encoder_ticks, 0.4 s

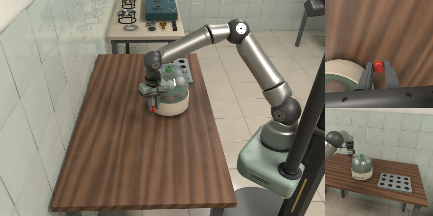R joints 9 42 62 89 -38 72 -94, 513 282 103, 0 0 -100, 46 89 0, 21. Torso joints 404. Base. Camera -155 1086 872, 49 -64 -60, -79 -61 0
2147,2525,2752,3058,1612,2872,980,21,404,0,0,2048

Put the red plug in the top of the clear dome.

2211,2466,2800,2975,1668,2994,936,17,404,0,0,2048
